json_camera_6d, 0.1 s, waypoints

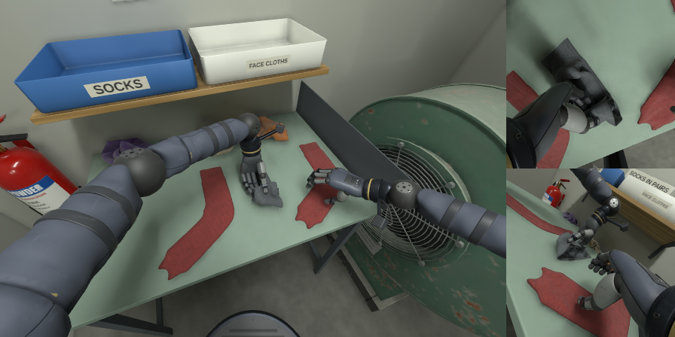R 209 77 656, -39 39 84, -73 -68 -2, 62, tips 15 8 124, 21 85 125, 4 85 125, -12 86 122, -28 88 109. L 36 73 685, 30 95 -7, 21 -13 -97, 11, tips 15 -32 125, 22 -58 126, 4 -58 125, -13 -52 121, -27 -53 109. Base. Head 0 49. Camera 1401, 0 -66 -75
{"right": {"position": [0.209, 0.077, 0.656], "rotation": [-0.561, 0.622, -0.546, -0.732, -0.681, -0.022], "gripper": 0.062, "thumb": [0.015, 0.008, 0.124], "index": [0.021, 0.085, 0.125], "middle": [0.004, 0.085, 0.125], "ring": [-0.012, 0.086, 0.122], "little": [-0.028, 0.088, 0.109]}, "left": {"position": [0.036, 0.073, 0.685], "rotation": [0.931, -0.275, 0.241, 0.211, -0.135, -0.968], "gripper": 0.011, "thumb": [0.015, -0.032, 0.125], "index": [0.022, -0.058, 0.126], "middle": [0.004, -0.058, 0.125], "ring": [-0.013, -0.052, 0.121], "little": [-0.027, -0.053, 0.109]}, "base": [0.000, 0.000, 0.000], "head": [0.000, 0.849]}

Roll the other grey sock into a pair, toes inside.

{"right": {"position": [0.208, 0.077, 0.656], "rotation": [-0.561, 0.622, -0.546, -0.732, -0.680, -0.022], "gripper": 0.062, "thumb": [0.015, 0.007, 0.125], "index": [0.022, 0.084, 0.125], "middle": [0.004, 0.085, 0.125], "ring": [-0.012, 0.086, 0.122], "little": [-0.028, 0.088, 0.109]}, "left": {"position": [0.033, 0.065, 0.686], "rotation": [0.940, -0.259, 0.223, 0.206, -0.091, -0.974], "gripper": 0.058, "thumb": [0.015, -0.007, 0.125], "index": [0.021, -0.086, 0.126], "middle": [0.004, -0.083, 0.126], "ring": [-0.014, -0.085, 0.122], "little": [-0.029, -0.083, 0.111]}, "base": [0.000, 0.000, 0.000], "head": [0.002, 0.846]}
